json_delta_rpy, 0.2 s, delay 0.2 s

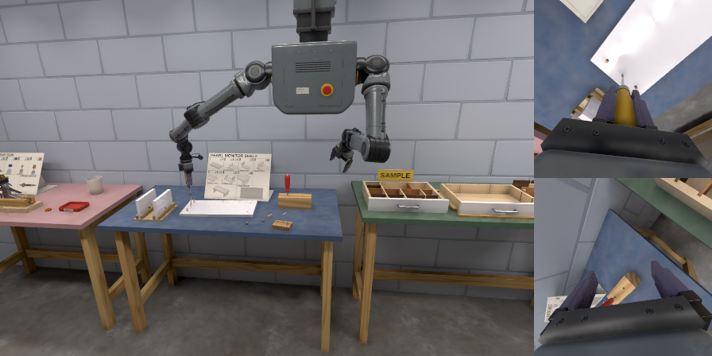R 313 -131 263, 50 22 -84, -55 -67 -50, 94. L 207 713 171, 0 0 -100, -79 -61 0, 27. Base. Camera -1364 -52 748, 93 18 -32, 18 -98 -4

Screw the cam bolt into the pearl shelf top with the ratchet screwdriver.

{"left": {"position": {"x": -0.2, "y": 0.0, "z": -0.4}, "grip": 0.00}}
